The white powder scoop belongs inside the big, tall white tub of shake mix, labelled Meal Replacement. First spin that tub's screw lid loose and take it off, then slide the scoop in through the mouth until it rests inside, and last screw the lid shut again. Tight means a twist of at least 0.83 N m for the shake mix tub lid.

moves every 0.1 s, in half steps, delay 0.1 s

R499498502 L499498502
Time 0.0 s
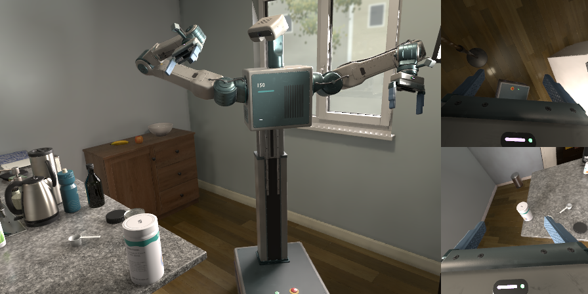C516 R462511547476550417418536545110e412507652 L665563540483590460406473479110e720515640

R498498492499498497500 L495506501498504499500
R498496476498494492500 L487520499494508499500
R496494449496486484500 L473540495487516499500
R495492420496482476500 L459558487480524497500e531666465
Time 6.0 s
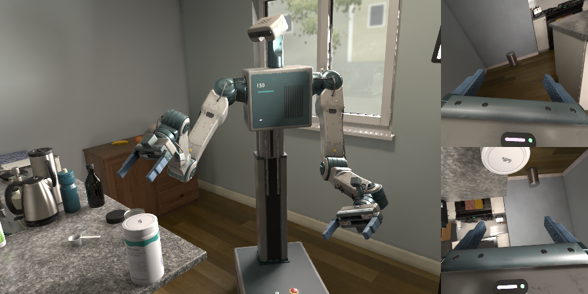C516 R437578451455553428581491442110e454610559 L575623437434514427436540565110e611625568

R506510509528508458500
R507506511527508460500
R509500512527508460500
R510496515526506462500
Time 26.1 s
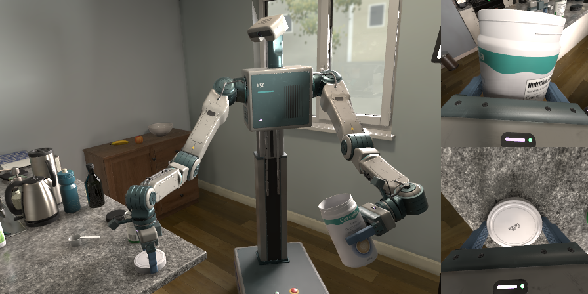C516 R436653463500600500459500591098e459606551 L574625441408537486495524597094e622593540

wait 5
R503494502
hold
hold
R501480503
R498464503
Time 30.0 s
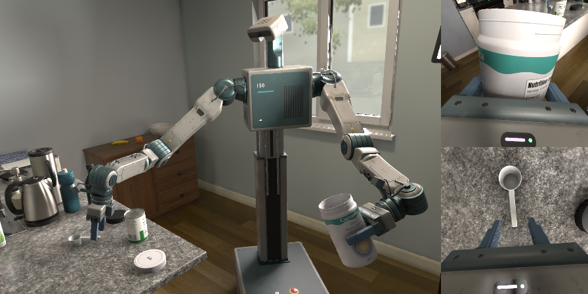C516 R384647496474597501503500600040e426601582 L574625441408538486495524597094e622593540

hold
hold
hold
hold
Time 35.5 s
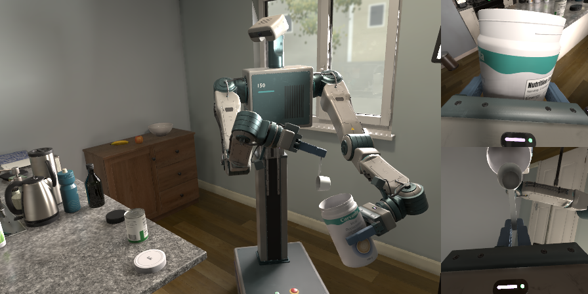C516 R566570455592538494497523597009e509598534 L574625441408537486495524597094e622593540

hold
hold
hold
R498498503
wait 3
R507510500
R514524497
R524546491
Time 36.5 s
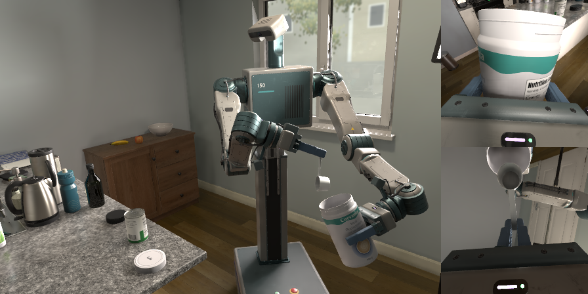C516 R566570455592538494497523597009e509599534 L574625441408537486495524597094e622593540

R529562487
R533576485
R533582485
R534584486
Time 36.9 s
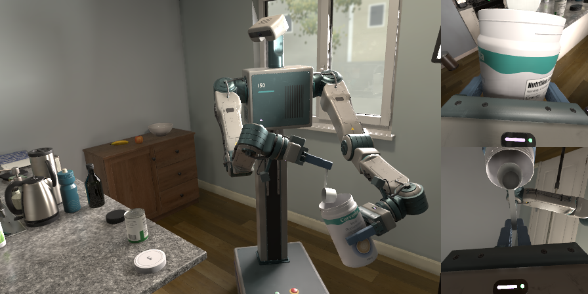C516 R570580452592538494497523597009e512601536 L574625441408537486495524597094e622593540

R535582484
R535584484
R535582484
R532574486500500504500
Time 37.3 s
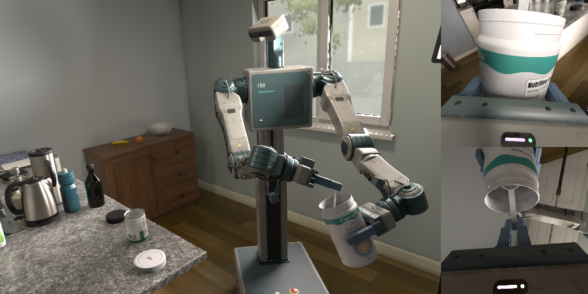C516 R576594449592538494497523597009e515603538 L574625441408537486495524597094e622593540

R525562490499502509500
R516540493499504513500
R508520498499504513500
R502506501499504513500
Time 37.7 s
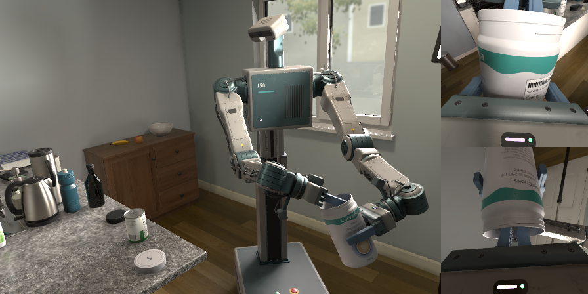C516 R580606446591541493497523597009e518603538 L574625441408537486495524597094e622593540

R501502503499504513500
hold
hold
hold
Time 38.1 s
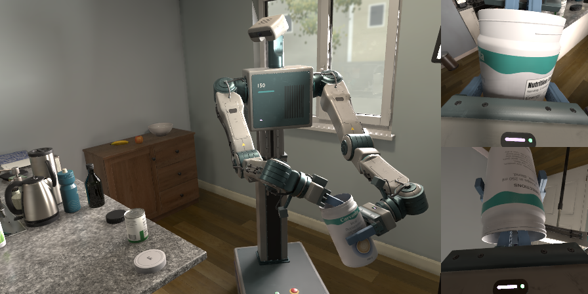C516 R581607446587548491497523597009e520603539 L574625442408537486495524597094e622593540

hold
R498496503500500500511
hold
hold
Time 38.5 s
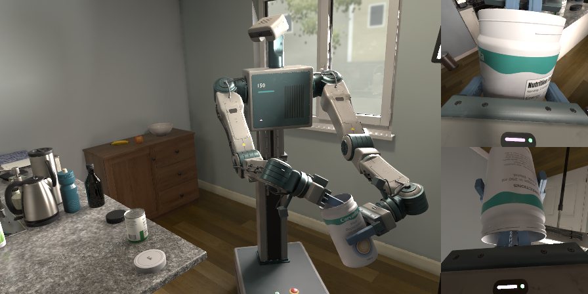C516 R581607446587548491497523597009e520603539 L574625441408537486495524597094e622593540

hold
hold
hold
hold
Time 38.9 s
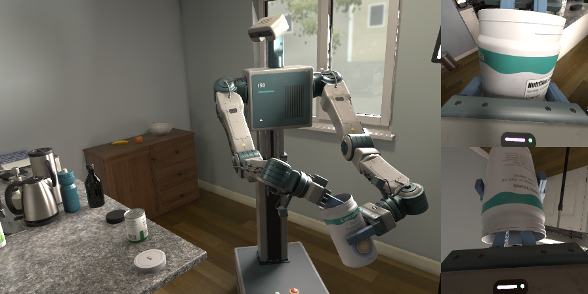C516 R581607446587548491497523597020e520603539 L574625441408537486495524597094e622593540

hold
hold
hold
R491482506
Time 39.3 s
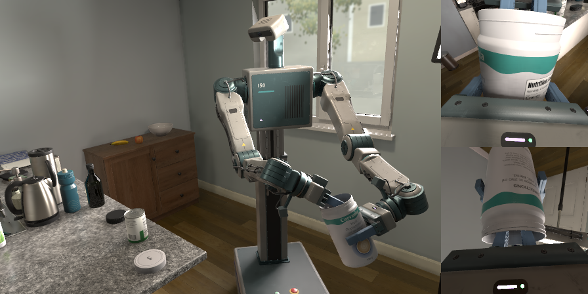C516 R581607446587548491497523597020e520603539 L574625441408537486495524597094e622593540

R479466511
R463442515
R451428519
R452428518
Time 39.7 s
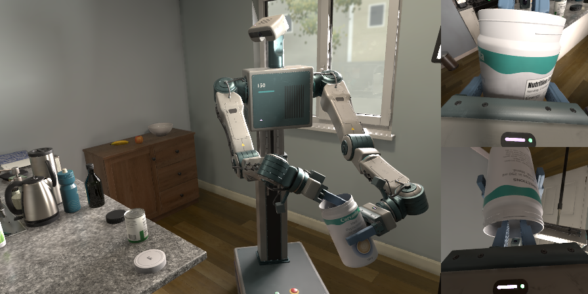C516 R578604447587548491497523597020e518603539 L574625441408537486495524597094e622593540

R460440516
R475462510
hold
R497492505
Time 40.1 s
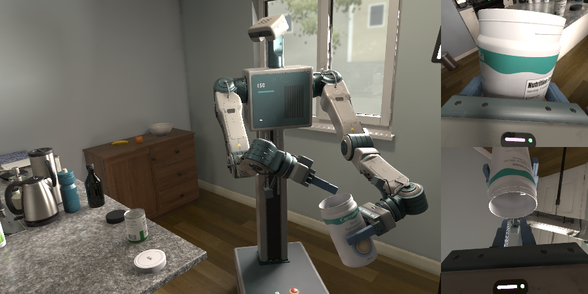C516 R571594449587548491498523597020e514602538 L574625442408537486495524597094e622593540

hold
hold
hold
R484504504498500503540
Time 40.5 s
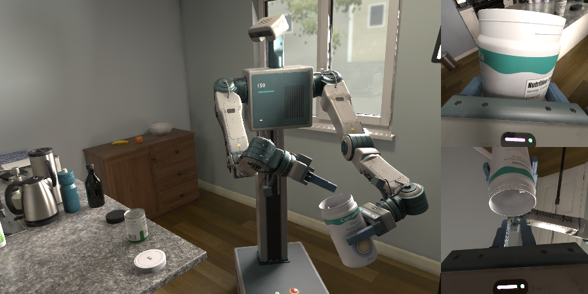C516 R571593449587548491497523597020e514602537 L574625441408537486495524597094e622593540

R464512506497500510540
R429524508494502517540
R401534512493504524540
R374544515491504530540
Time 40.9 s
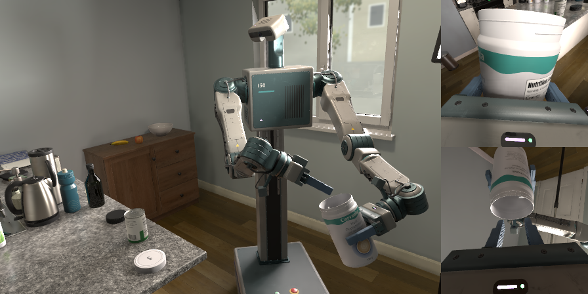C516 R566595450585552490497524597048e512603538 L574625441408537486495524597094e622593540

R355550515491502534540
R345556516492502537523
R341556518491500539500
R340558520493500538500
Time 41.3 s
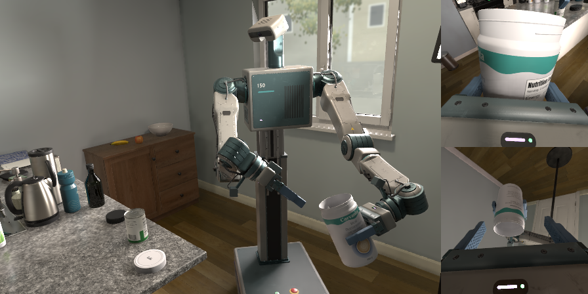C516 R544603451574566485494528596110e500608541 L574625442408537486495524597094e622593540

R340556520495498539500
R340556520498498538500
R340554520499498539500
R340554520501498540500
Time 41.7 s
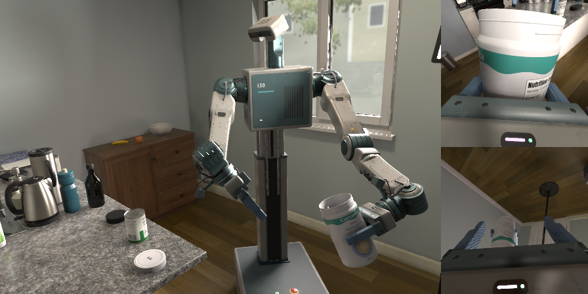C516 R518613454558579483487530595110e486610545 L574625441408537486495524597094e622593540

R340554520502496539500
R340554520505496538500
R340552520505494538500
R341552523508494537500
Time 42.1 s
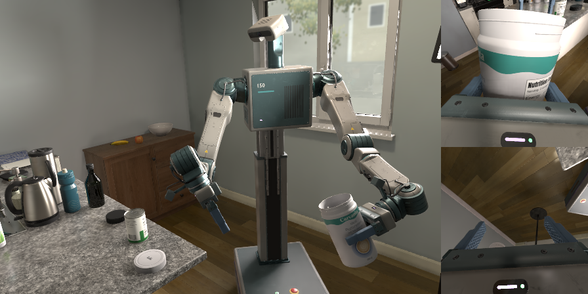C516 R491623457540590485479525595110e473610548 L574625441408537486495524597094e622593540

R341552523508494537500
R341552523510494537500
R343550524511494535500
R353546523512494533500
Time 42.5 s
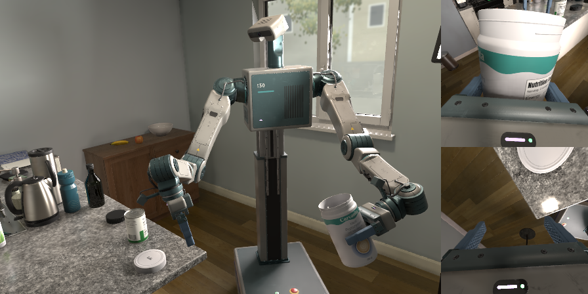C516 R465632460521597490471515595110e463608551 L574625441408538486495524597094e622593540

R368540520512494531500
R396530517509496524500
R424520513508496517500
R457510509
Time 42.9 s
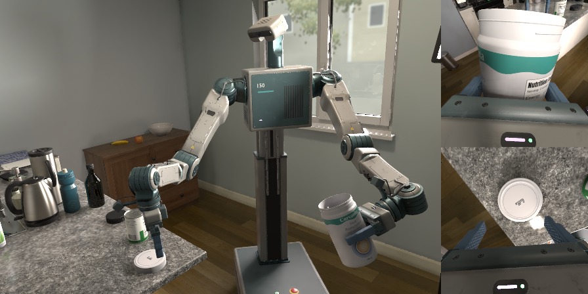C516 R442640463504600498467504594110e458605551 L573625441408538486495524597094e622593540

R481502505501500505500
R495498504
hold
hold
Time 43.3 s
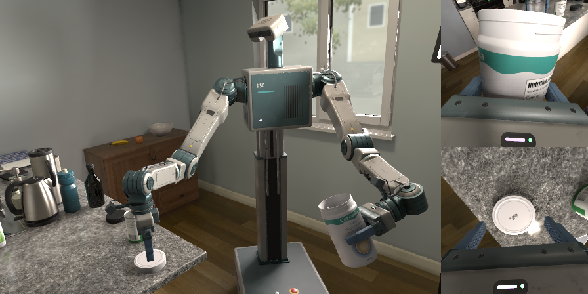C516 R436642464500600500466500594110e456603551 L574625441408538486495524597094e622593540

hold
hold
R505494503
hold
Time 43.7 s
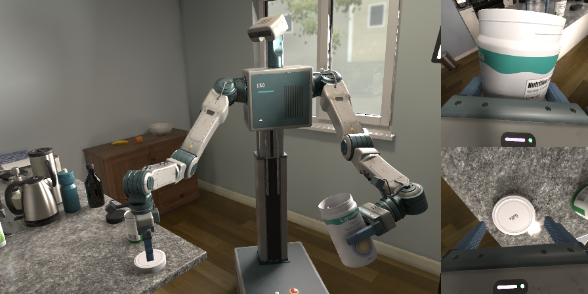C516 R436642464500600500466500594110e456603551 L574625441408538486495524597094e622593540

hold
hold
hold
hold
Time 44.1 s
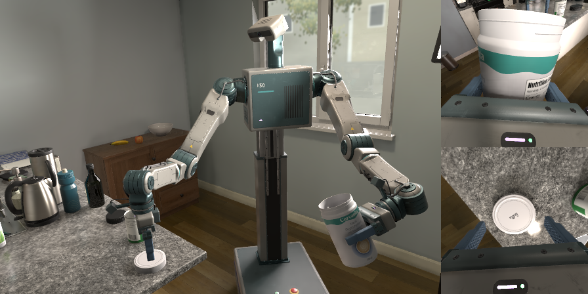C516 R436641464500600500466500594110e457604551 L574625441408538486495524597094e622593540

R502510501
R503524502
R503542502
R503552502
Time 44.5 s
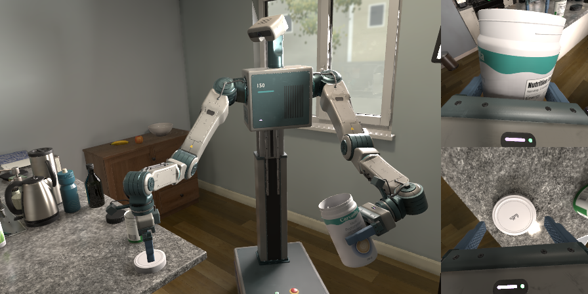C516 R436643463500600500466500594110e457604551 L574625442408538486495524597094e622593540

R503550502
R503540502
R502522504
hold
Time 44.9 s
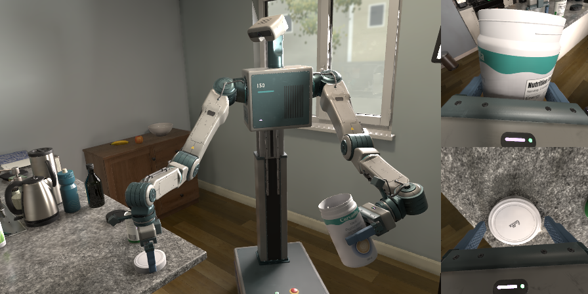C516 R437652463500600500466500594110e458606552 L574625441408538486495524597094e622593540

R502500504
hold
hold
R501496503
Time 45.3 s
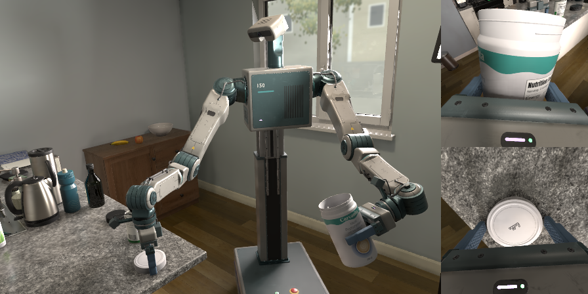C516 R437653463500600500466500594110e459606552 L574625442408538486495524597094e622593540

R501496503500500500460
R501494503500500500460
R501494503500500500460
hold
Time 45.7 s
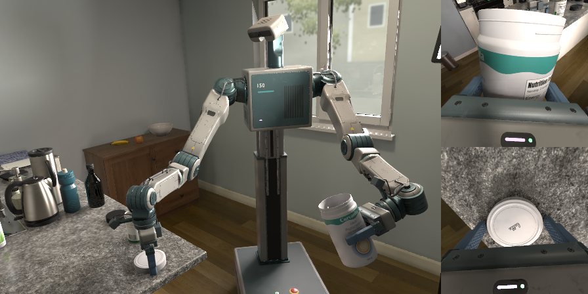C516 R437654463500600500466500594110e459606552 L574625441408538486495524597094e622593540

R502496504500500500460
R502496504500500500490
R502496504500500500490
R502496504500500500490
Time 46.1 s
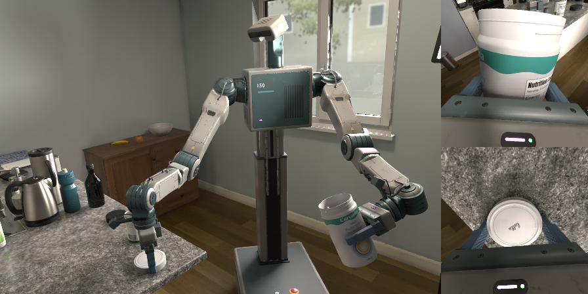C516 R437653463500600500466500594095e459606552 L574625441408537486495524597094e622593540

hold
hold
hold
hold
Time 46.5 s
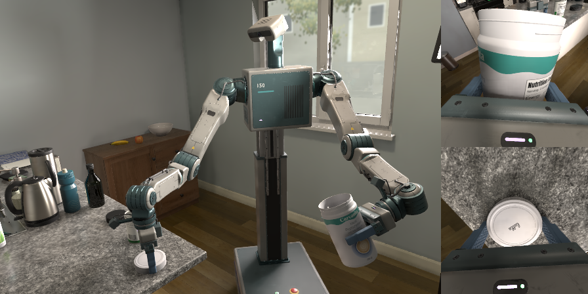C516 R437653463500600500466500594095e459606552 L574625441408537486495524597094e622593540

hold
R501480503
R503462502
R516436500496496500500
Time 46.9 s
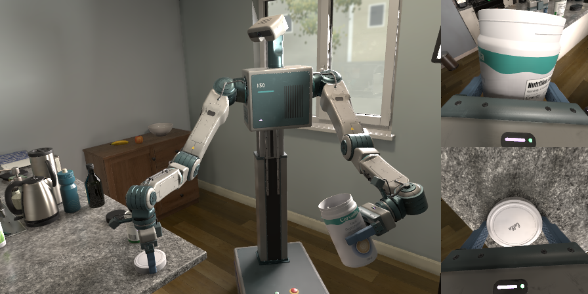C516 R437653463500600500466500594095e459606552 L574625441408538486495524597094e622593540

R536422499493490500500
R574420494486478501500
R609428487480468497500
R636436484477460495500
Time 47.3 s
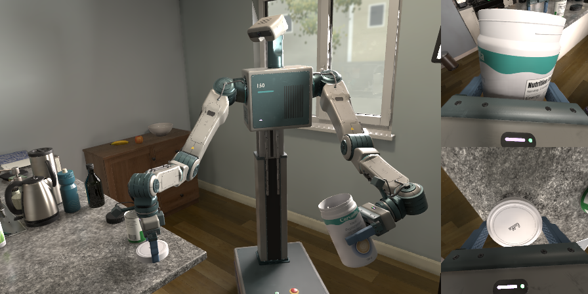C516 R441643463500600497462503592095e459606552 L573625441408538486495524597094e622593540

R644438482477456495500
R648440484477456495500
R648442484477456495500
R648440484478456494500
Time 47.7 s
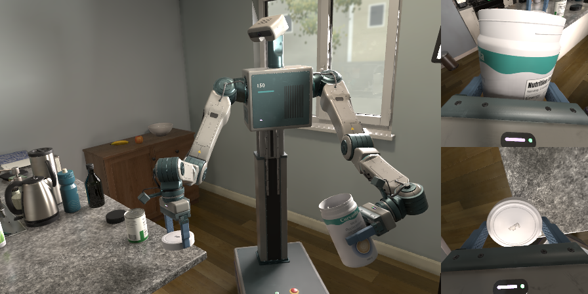C516 R464633459504599484441515579095e467612553 L574625441408538486495524597094e622593540

R648440484480456495500
R649438485483456494500
R649440485484458495500
R650440488484458495500
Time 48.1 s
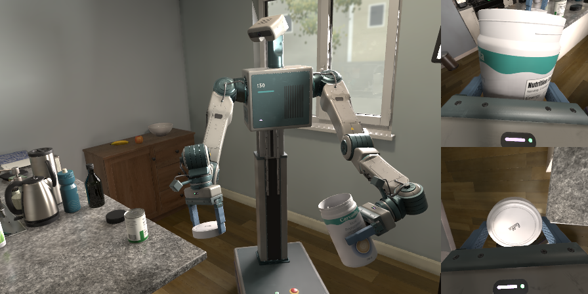C516 R488624456512596475424526560095e480615550 L573625441408538486495524597094e622593540

R648440487484458495500
R647438489486458496500
R647440489488458497500
R649440490488458497500
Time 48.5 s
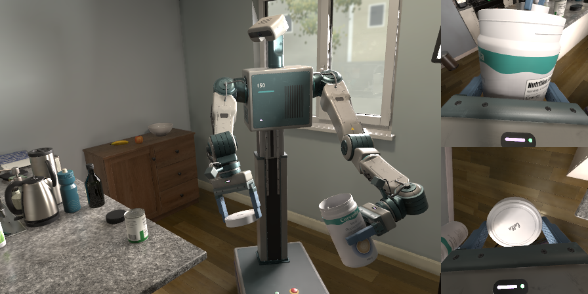C516 R512615454521593471413532538095e496613546 L574625441408538486495524597094e622593540

R649440490490458497500
R648440492490458497500
R646440491492458498500
R645440492494460499500
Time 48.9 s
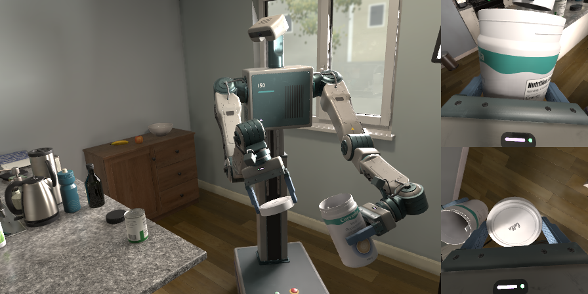C516 R536605452530591472407535514095e513607541 L574625441408537486495524597094e622593540

R643442491496462500500
R631454493497466501500
R612472493499470502500
R579498494499480502500
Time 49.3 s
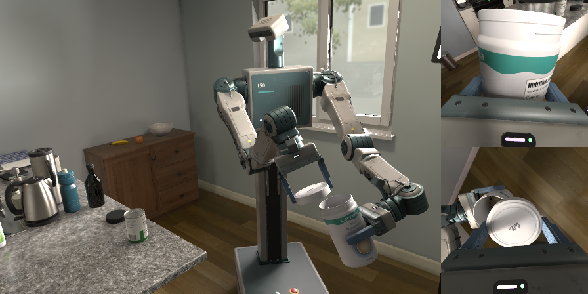C516 R560597450536590476407535493095e528597537 L574625441408537486495524597094e622593540

R546518493
R521520496
R505512499
hold
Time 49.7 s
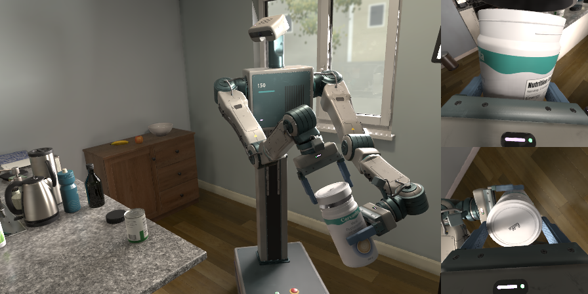C516 R571598448537591480407534484095e534593537 L574625441408537486495524597094e622593540

hold
hold
hold
hold
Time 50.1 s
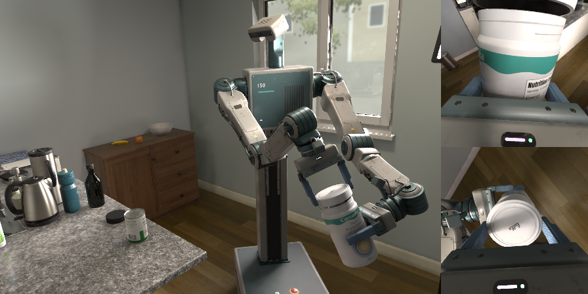C516 R571599448537591479407534484095e534593537 L574625442408537486495524597094e622593540

R495498504
hold
hold
R498496503
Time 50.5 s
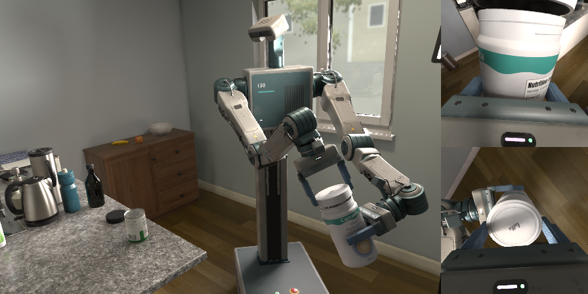C516 R571599448537591479407534484095e534594537 L574625441408537486495524597094e622593540

hold
hold
hold
hold
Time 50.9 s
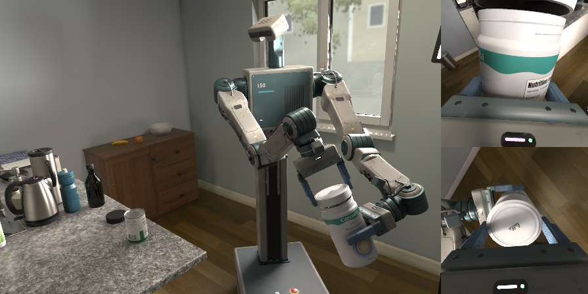C516 R570599448537591479407534484095e534594537 L574625441408537486495524597094e622593540

hold
hold
hold
hold
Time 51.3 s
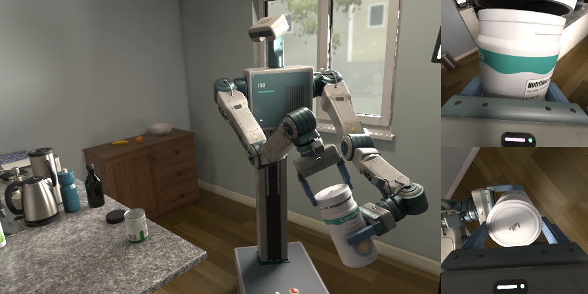C516 R570599448537591479407534484095e534594537 L574625441408537486495524597094e622593540

hold
hold
hold
hold
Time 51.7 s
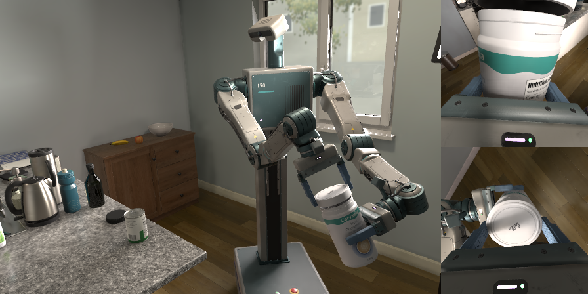C516 R570599448537591479407534484095e534594537 L574625441408537486495524597094e622593540

hold
hold
hold
hold
